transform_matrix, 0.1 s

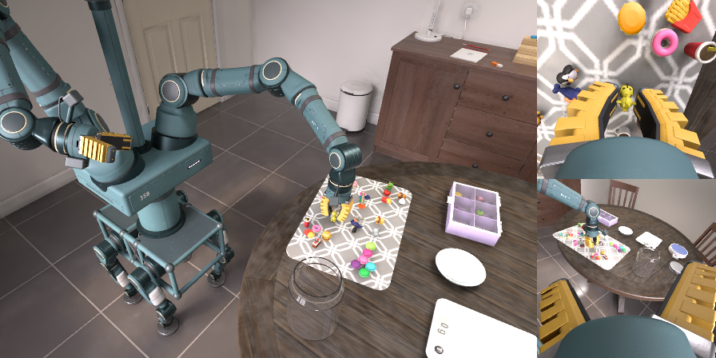R 400 -250 375, 77 59 -25, 64 -66 40, 87. L 699 179 35, 1 -9 -100, -99 -13 0, 20. Camera 1011 -556 784, -48 62 -62, 79 61 0
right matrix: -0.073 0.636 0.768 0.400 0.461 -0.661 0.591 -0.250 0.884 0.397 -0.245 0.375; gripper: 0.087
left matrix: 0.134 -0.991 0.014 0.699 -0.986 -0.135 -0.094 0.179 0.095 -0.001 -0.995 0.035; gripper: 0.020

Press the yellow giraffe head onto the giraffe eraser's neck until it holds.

left matrix: 0.134 -0.991 0.014 0.699 -0.986 -0.135 -0.095 0.179 0.096 -0.001 -0.995 0.035; gripper: 0.025
